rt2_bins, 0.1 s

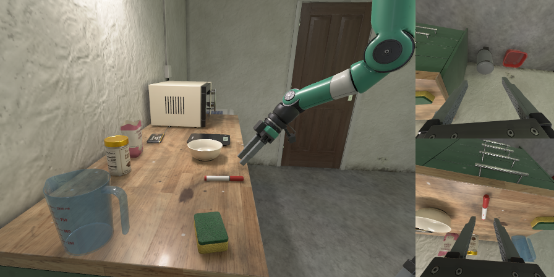R 236 -339 86, 61 -10 -79, 17 99 0, 42. L 238 199 74, 48 0 -88, 0 100 0, 80. Base. Camera 464 296 370, -16 -94 -31, -99 16 1

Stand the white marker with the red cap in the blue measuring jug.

0 128 128 115 128 128 128 121 128 128 128 128 128 128 0 128 128 128
